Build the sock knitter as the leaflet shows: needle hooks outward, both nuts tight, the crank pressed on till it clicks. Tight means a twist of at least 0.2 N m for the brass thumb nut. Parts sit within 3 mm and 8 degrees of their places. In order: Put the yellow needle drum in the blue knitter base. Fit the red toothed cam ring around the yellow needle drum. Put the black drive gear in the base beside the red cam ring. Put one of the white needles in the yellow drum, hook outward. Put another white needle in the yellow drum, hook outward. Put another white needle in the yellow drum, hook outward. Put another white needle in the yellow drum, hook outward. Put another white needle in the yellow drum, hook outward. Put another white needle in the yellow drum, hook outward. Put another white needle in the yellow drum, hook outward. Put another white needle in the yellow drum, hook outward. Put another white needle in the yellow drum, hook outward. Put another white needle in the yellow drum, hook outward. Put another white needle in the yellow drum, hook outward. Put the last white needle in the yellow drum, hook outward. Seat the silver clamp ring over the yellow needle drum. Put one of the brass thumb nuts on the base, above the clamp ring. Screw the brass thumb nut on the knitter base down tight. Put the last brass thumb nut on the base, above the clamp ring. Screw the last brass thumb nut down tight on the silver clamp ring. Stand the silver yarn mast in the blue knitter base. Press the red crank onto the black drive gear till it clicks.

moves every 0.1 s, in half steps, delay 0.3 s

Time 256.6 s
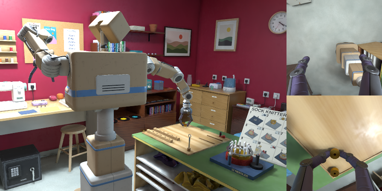C511 R590644703500600500400500500020t500483646i500519646e560540666 L331554643500600500586500550126t500575646i500426647e340481589

R408442522500424500500
R392444526500408500500
R392448529500408500500
R402452525498416501500
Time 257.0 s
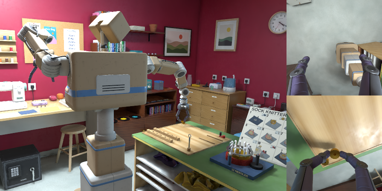C511 R578633706500600500406500466020t500483646i500519646e565529663 L331554643500600500586500550126t500575646i500426647e340481589

R409456524498422501500
R432466517500442500500
R454476508500462500500
R476488503498480501500
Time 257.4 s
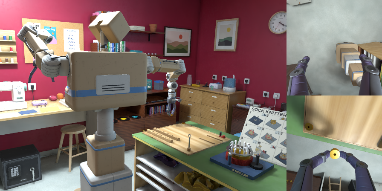C511 R557623712500600501446501416020t500483646i500519646e564527665 L331554643500600500586500550126t500575646i500426647e340481589

R492494499
hold
hold
B500501497
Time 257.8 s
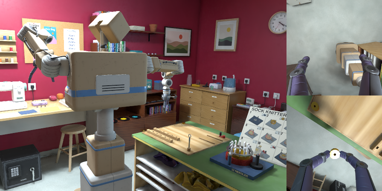C511 R550620714500600500462500407020t500483646i500519646e562528667 L331554643500600500586500550126t500575646i500426647e340481589

B500502488
B500504476
B500506464
B499508453
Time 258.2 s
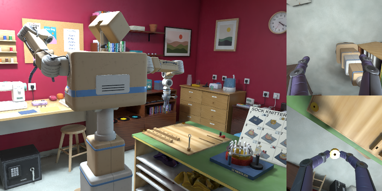C511 R552620712500600500460500408020t500483646i500519646e563528665 L332554644500600500587500549126t500575646i500426647e339481591

B499510444
B500512434
B500512430
B500513425
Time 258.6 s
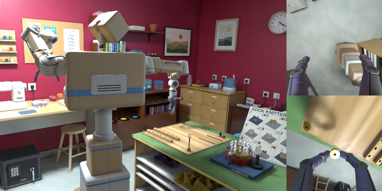C511 R567620695500600500448500415020t500483646i500519646e571528646 L339554658500600500593500536126t500575646i500426647e339481604

B500513423
B499513427
B499512430
B500511435
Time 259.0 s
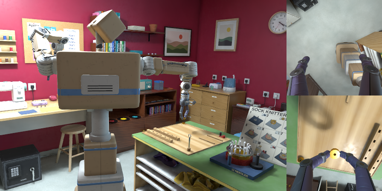C511 R584620663500600500430500428020t500483646i500519646e578528615 L354554678500600500599500515126t500575646i500426647e342481625

B500510442
B499509451
B499507462
Ri500476490 B500504475
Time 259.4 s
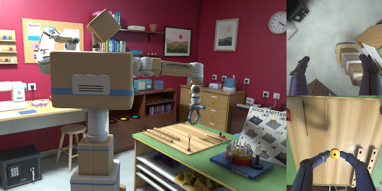C511 R593620635500600500419500442020t500483646i500519646e578528592 L369554691500600500600500497126t500575646i500426647e347481639

B500502487
B501501492
B503500486
B505499474
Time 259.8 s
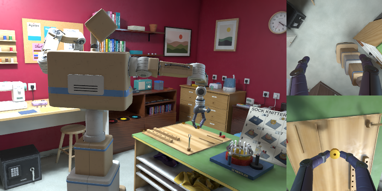C511 R596620619500600500413500450020t500483646i500519646e576528575 L379554697500600500599500487126t500575646i500426647e353481649

B507499462
B508499451
B510498441
B512498433
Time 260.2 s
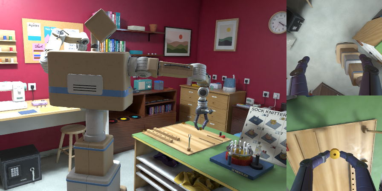C511 R599620608500600500410500457020t500483646i500519646e576528566 L389554703500600500598500479126t500575646i500426647e359481657

B512498429
B513498425
B513498423
B513498427
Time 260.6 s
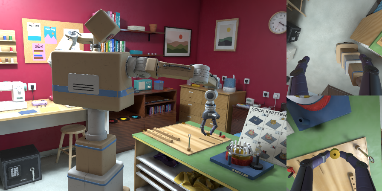C511 R604620584500600500404500473020t500483646i500519646e574528549 L412554712500600500593500463126t500575646i500426647e373481670

B512498432
B511498437
B509499446
B507499458
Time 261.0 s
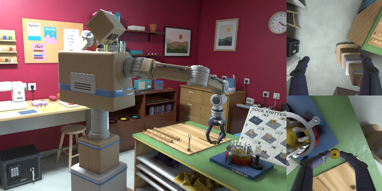C511 R603620547500600500400500498020t500483646i500519646e564528517 L450554719499600500581500441126t500575646i500426647e404481690

B506499468
B503500481
hold
hold
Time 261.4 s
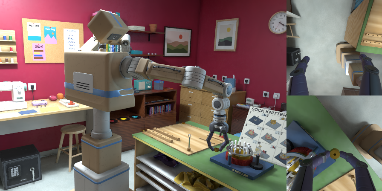C511 R598620527500600500401500512020t500483646i500519646e556527503 L470554719499600500572500431126t500575646i500426647e421481696

hold
hold
R515492508
R536486518
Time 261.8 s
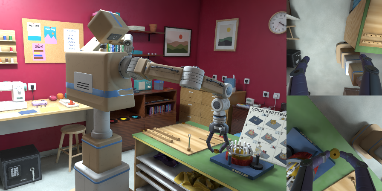C511 R597620525500600500401500513020t500483646i500519646e555528502 L472554719500600500571500430126t500575646i500426647e422481697

R555482526500502500500
R567482532
R560488531497502499500e541504605
R548494525497502499500e539502619
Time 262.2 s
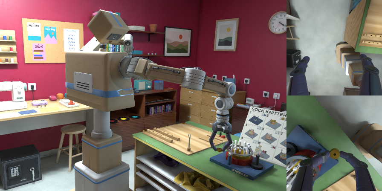C511 R605618529500600501401499513020t500483646i500519646e559530510 L472554719500600500571500430126t500575646i500426647e422481697

R537500517e525508619
R521514510
R511512504
hold
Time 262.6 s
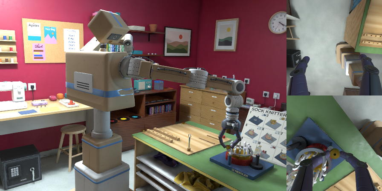C511 R617618535498600501401498515020t500483646i500519646e567532533 L472554719500600500571500430126t500575646i500426647e422481697

hold
R495496498499500498500
hold
R494498501
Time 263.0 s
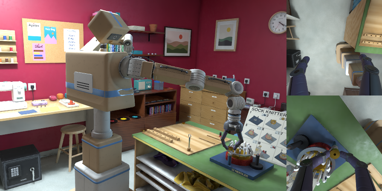C511 R619620535499600500401499515020t500483646i500519646e567534540 L472554719500600500571500430126t500575646i500426647e422481697

R494500501498500501500
R494502501
R494502501
R493502499
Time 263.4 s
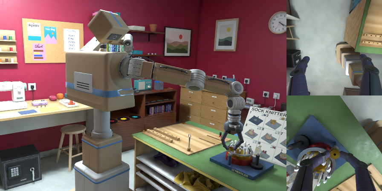C511 R619621535499600500401499515020t500483646i500519646e567535541 L472554719500600500571500430126t500575646i500426647e422481697

R493502499
R493502499
R493496499
R493494499
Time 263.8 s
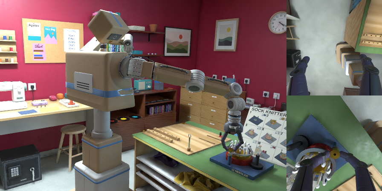C511 R619622535499600499401499515020t500483646i500519646e567535541 L472554719500600500571500430126t500575646i500426647e422481697

hold
hold
hold
hold
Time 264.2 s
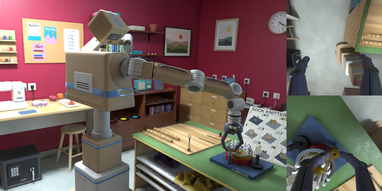C511 R619622535499600499401499515020t500483646i500519646e567535541 L472554719500600500571500430126t500575646i500426647e422481697

hold
R493494499t500512496i500480492
R491492500497500499500t500507498i500488496e501490488
R491490500t500506498i500489496e500488487
R491492500499500498500e501498497
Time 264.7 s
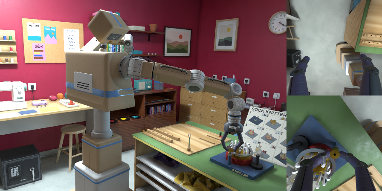C511 R619622535499600499401499515020t500483646i500519646e567535541 L472554719500600500571500430126t500575646i500426647e422481697

R492496502e499502503
hold
R493500499e501502502
R493502499
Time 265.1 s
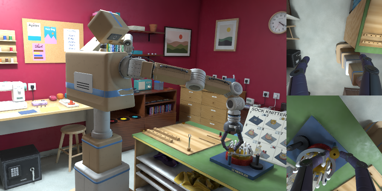C511 R619621535500600498401500515021t500482646i500519646e567534539 L472554719500600500571500430126t500575646i500426647e422481697

R494502501
R494502501t500509497i500488496
R494496501t500511496i500486495
Rt500512496i500485495
